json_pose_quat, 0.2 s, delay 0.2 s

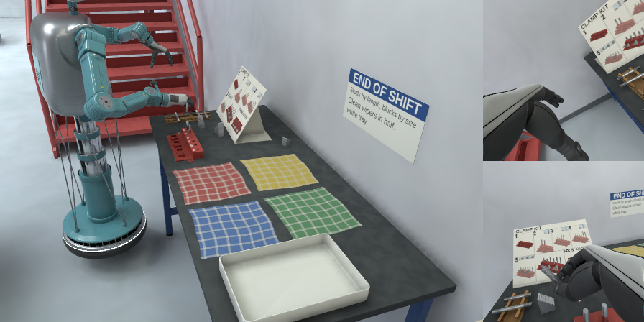R 431 -301 156, 63 50 -59, 71 -68 18, 7, tips 15 36 124, 21 58 125, 5 59 125. L 473 98 249, 0 0 -100, -100 0 0, 96, tips 15 12 123, 21 -106 124, 4 -106 125. Base. Camera -324 -1927 834, 49 72 -49, 84 -55 2
{"right": {"position": [0.431, -0.301, 0.156], "rotation": [0.101, -0.803, -0.390, -0.440], "gripper": 0.007, "thumb": [0.015, 0.036, 0.124], "index": [0.021, 0.058, 0.125], "middle": [0.005, 0.059, 0.125]}, "left": {"position": [0.473, 0.098, 0.249], "rotation": [0.001, 0.707, -0.707, 0.000], "gripper": 0.096, "thumb": [0.015, 0.012, 0.123], "index": [0.021, -0.106, 0.124], "middle": [0.004, -0.106, 0.125]}, "base": [0.000, 0.000, 0.000]}

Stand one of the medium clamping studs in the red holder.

{"right": {"position": [0.418, -0.339, 0.156], "rotation": [0.122, -0.778, -0.328, -0.522], "gripper": 0.000, "thumb": [0.016, 0.046, 0.121], "index": [0.021, 0.051, 0.123], "middle": [0.005, 0.056, 0.124]}}
